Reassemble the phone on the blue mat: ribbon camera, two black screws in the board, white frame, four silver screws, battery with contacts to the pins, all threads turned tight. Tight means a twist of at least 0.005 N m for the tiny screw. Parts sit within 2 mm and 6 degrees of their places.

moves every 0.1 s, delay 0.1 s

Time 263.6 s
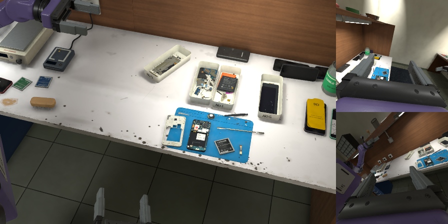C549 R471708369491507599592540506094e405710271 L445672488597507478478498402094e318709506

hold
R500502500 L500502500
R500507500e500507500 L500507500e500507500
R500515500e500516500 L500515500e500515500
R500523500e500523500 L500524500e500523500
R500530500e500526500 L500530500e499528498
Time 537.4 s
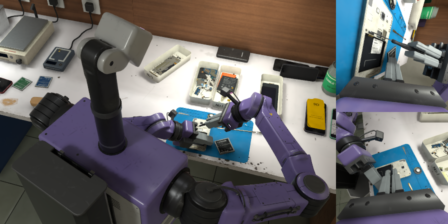C549 R532774478435571528539500592007e586729381 L536784466588547507547412495000e405773472

R499501500
R499502500
R499503500
R499503500
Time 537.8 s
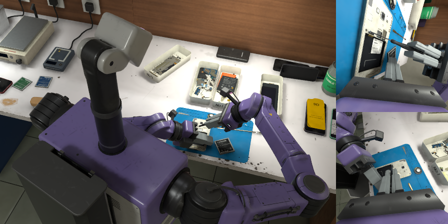C549 R532775478435571528539500592007e586729381 L536784466588547507547412495000e405773472

hold
hold
hold
R499500500
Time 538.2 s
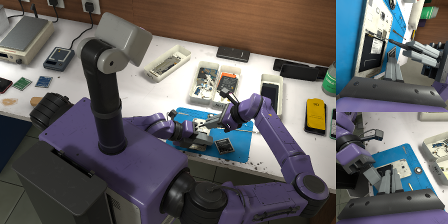C549 R532776478435571528539500592007e586730381 L536784466588547507547412495000e405773472

hold
hold
hold
R499500500
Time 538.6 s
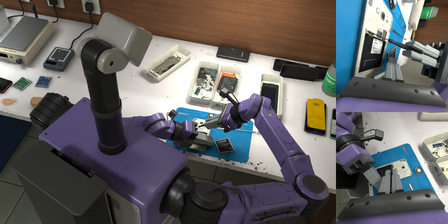C549 R532776478435571528539500592007e586730381 L536784466588547507547412495000e405773472

R499501501
hold
hold
hold
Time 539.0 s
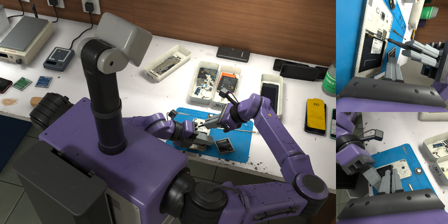C549 R531776479435571528539500592007e585730382 L536784466588547507547412495000e405773472

R500499500
R500498500
R501496499
R501496499
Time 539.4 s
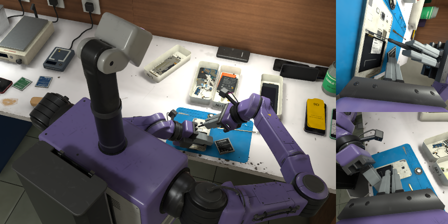C549 R531776479435571528539500592007e585730382 L536784466588547507547412495000e405773472

R501496499
R501497499
hold
hold
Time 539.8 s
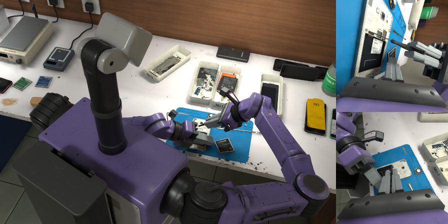C549 R532774478435571528539500592007e586729381 L536784466588547507547412495000e405773472

hold
R497497502507489489500
R494494503513478479500
R490491505516468472500
R489492505515465471500
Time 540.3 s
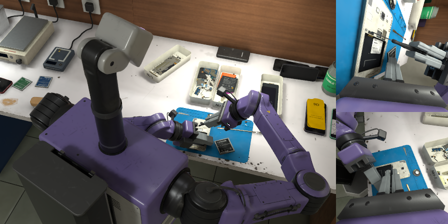C549 R531773479439575526529490595007e586727383 L536784466588547507547412495000e405773472

R489492505513462471500
R489493505511461472500
R489494506508460473500
R488495506506459474500
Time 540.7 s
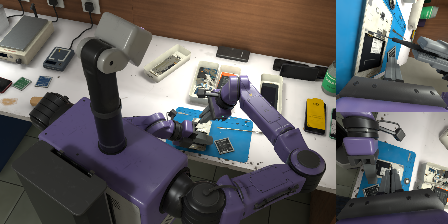C549 R527771480459590517478472593007e583717394 L536784466588547507547412495000e405773472

R487496506504458475500
R487496506501457476500e473471535
R487497506498457478500e469474535
R488498506496459480500
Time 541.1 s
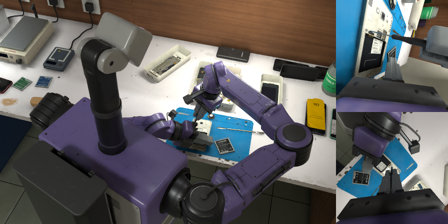C549 R523769483482598507429482568007e575706407 L536784466588547507547412495000e405773472

R491499504497471486500
hold
R499499500500496498500
hold
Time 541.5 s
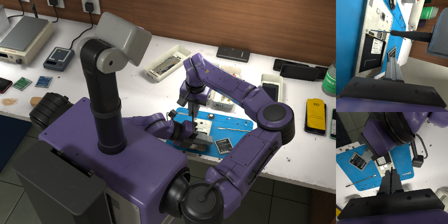C549 R520769484500600500407500536007e566700415 L536784466588547507547412495000e405773472

hold
R499500500
hold
hold
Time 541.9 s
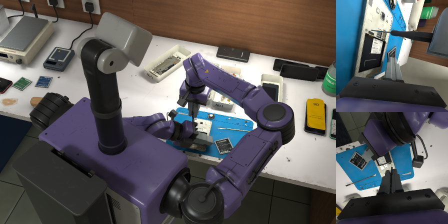C549 R520769484500600500406500535007e566700415 L536784466588547507547412495000e405773472

hold
R500501500500486500500
R499502500500474500500
R499503500500475500500
R499503500500486500500
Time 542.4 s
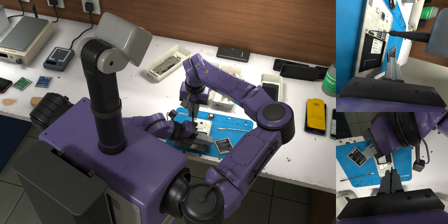C549 R520769484500600500402500518007e566699416 L536784466588547507547412495000e405773472

R500503500
R500503500500503500500
R501502500500525500500
R501502499500548500500
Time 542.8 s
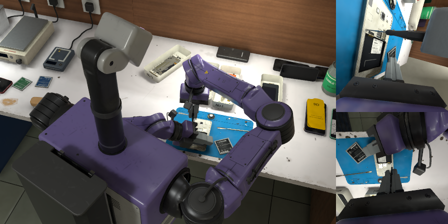C549 R519770484500600500401500513007e566700416 L536784466588547507547412495000e405773472

R501502499500566500500
R501502499500571500500
R501502499500572500500e502512501
R501502499500573500500
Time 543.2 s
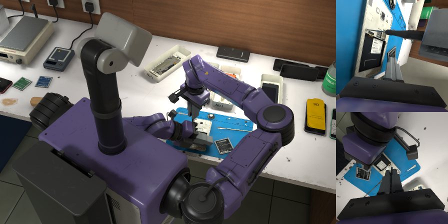C549 R520770484500600500437500577007e566701416 L536784466588547507547412495000e405773472

R500502499500573500500
R500502499500573501500
R500502499500573501500
R500502499500573501500
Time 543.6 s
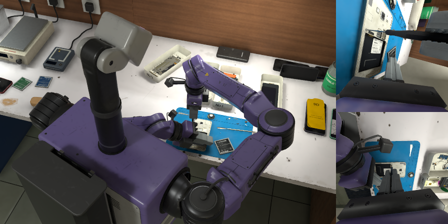C549 R520770484501600500519500598007e567705415 L536784466588547507547412495000e405773472

R499502499500573500500e502515499
R499502499500573500500
R499502500500573500500
R499502500500573500500
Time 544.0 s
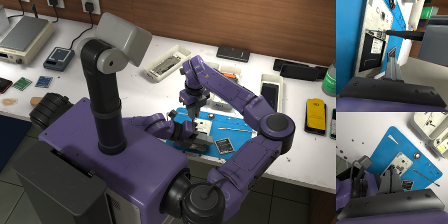C549 R520770483500600500588500547007e568709415 L536784466588547507547412495000e405773472

R499502500500573500500e500519499
R499502500500573500500 Le500501498
R499502500500573500500
R499501500500572500500
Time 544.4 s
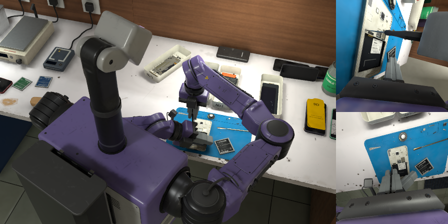C549 R519770483500600500592500462007e568715415 L536784466588547507547412494000e405773472

R499501501500572500500
R500501501500572500500
R500501501500573500500
R500501501500573500500
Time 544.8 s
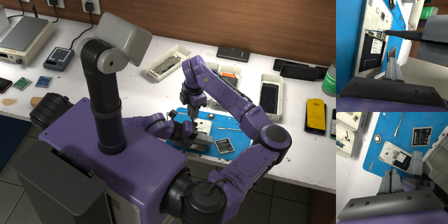C549 R519770484500600500530500405007e567721415 L536784466588547507547412494000e405774471

R500501501500573500500
R500501501500573501500
R501501501500573500500
R501501501500568500500
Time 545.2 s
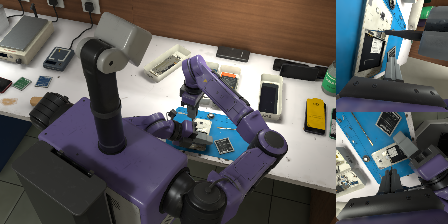C549 R519770484500600500445500417007e566727415 L536784466588547507547412495000e405774471

R500501500500548500500
R500501500
hold
R500501500500501500500
